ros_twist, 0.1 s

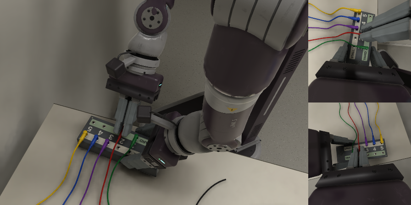R 410 200 874, 46 43 -78, 68 -73 0, 7. L 395 231 834, 44 -47 -76, -74 -68 0, 65. Camera 533 537 1460, -29 -51 -81, -90 43 5

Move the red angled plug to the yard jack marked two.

right_twist: {linear: {x: -0.010, y: -0.003, z: -0.010}, angular: {x: 0.00, y: 0.00, z: 0.00}}
right_gripper: {position: 0.000}
left_twist: {linear: {x: 0.000, y: 0.000, z: 0.000}, angular: {x: 0.00, y: 0.00, z: 0.00}}
left_gripper: {position: 0.055}
